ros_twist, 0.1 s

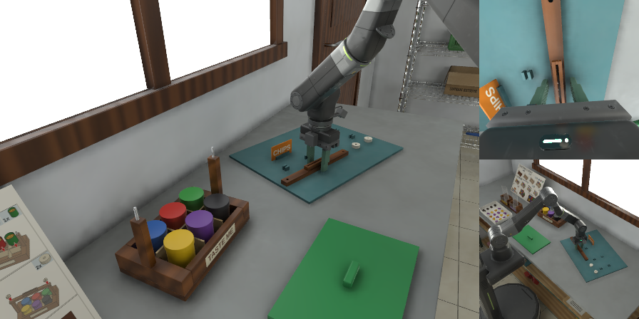R 597 -271 24, 0 0 -100, -94 33 0, 42. Base. Camera 299 574 526, 50 -72 -48, -84 -54 -5

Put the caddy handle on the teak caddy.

twist: {linear: {x: 0.005, y: 0.003, z: -0.002}, angular: {x: 0.00, y: 0.00, z: 0.00}}
gripper: {position: 0.002}
cmd_vel: {linear: {x: 0.000, y: 0.000}, angular: {z: 0.00}}
